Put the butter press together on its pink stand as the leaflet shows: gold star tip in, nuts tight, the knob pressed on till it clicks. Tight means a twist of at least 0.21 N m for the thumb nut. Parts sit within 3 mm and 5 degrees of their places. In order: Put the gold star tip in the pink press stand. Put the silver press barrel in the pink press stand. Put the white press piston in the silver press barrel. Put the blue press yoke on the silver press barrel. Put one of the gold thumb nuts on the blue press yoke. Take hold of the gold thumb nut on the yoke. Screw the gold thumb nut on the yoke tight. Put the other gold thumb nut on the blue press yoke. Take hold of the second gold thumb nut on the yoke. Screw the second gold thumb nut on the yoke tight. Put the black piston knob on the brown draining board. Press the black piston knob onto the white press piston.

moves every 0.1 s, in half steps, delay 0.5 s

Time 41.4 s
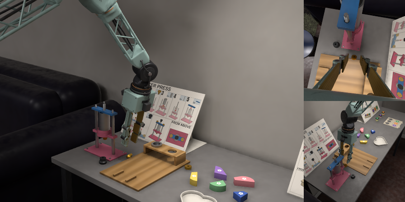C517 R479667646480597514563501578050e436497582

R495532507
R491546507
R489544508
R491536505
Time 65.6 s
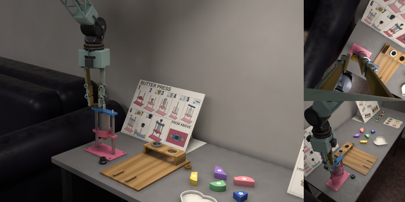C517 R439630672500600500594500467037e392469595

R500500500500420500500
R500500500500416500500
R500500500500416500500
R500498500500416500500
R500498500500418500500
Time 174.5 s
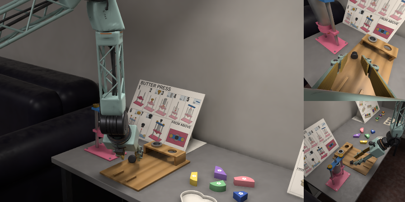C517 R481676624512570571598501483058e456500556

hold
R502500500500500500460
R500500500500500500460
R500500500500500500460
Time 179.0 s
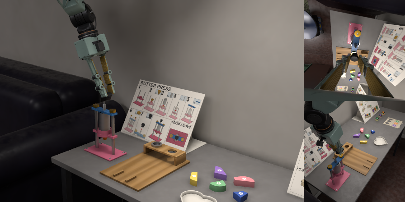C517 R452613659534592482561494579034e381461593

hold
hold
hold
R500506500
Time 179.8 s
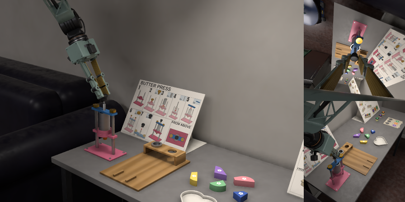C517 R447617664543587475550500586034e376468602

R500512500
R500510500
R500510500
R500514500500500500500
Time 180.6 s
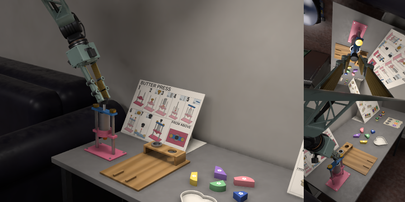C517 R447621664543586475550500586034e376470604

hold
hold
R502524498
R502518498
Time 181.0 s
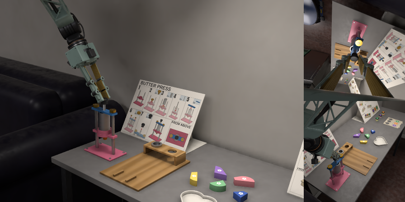C517 R447621664544586475550500586034e376470605

R502510498
R502502498
R502492498
R500484498
R500476500
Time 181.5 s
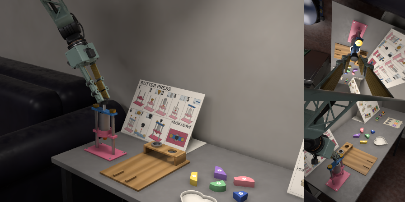C517 R447621664545586474550500586034e376470605

R500478500
R500484500
R500492500
hold
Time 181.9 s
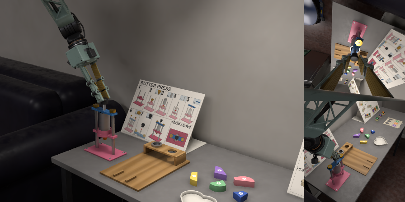C517 R447621664543586475550500587034e376469603

hold
R500512500
R500522500
R500526500
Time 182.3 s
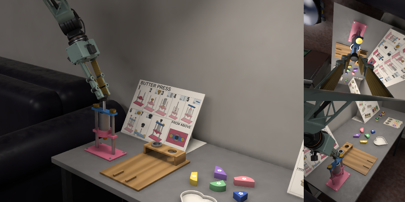C517 R447617664543587475550500586034e376467602

R498518500
R498508500
hold
hold
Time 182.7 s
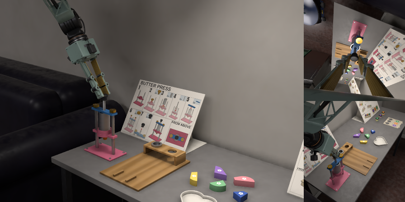C517 R447617664543587475550500586034e376468602

R500500500500500500528
hold
hold
hold
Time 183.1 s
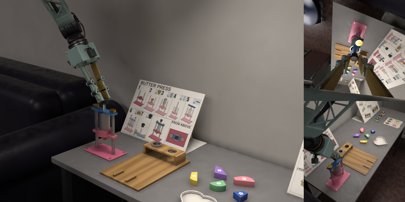C517 R447621664543586475550500586034e376470604

hold
hold
R502498500
R502482500
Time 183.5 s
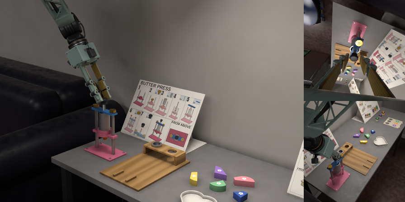C517 R447621664543586475550500587062e376470604

R500462500
R498434500
R500416500
R502408500
R500412500
R500434500
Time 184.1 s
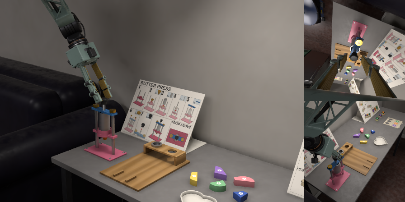C517 R447620664543586474550500586062e376469604

R500454498
R502478500
hold
hold
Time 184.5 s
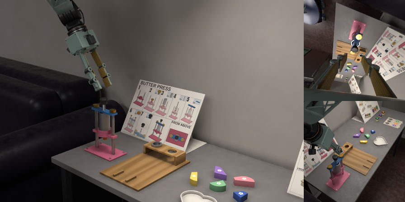C517 R447604664544587475550500587062e374461597

hold
hold
hold
hold
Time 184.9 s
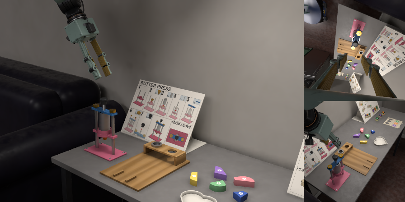C517 R447594664543587475550500587062e372457593

hold
hold
hold
hold
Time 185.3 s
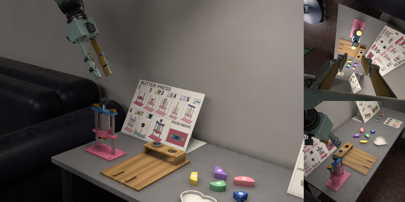C517 R447594664543586475550500586062e372457594

hold
hold
hold
hold
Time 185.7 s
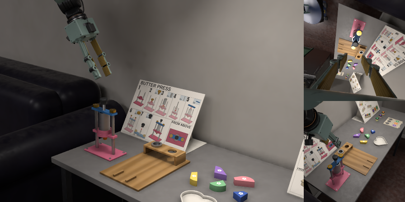C517 R447594664543586475550500586062e372457594

hold
hold
hold
hold
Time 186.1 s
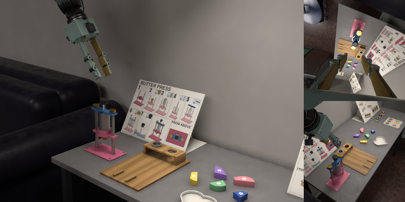C517 R447594664543586475550500586062e372457594

done
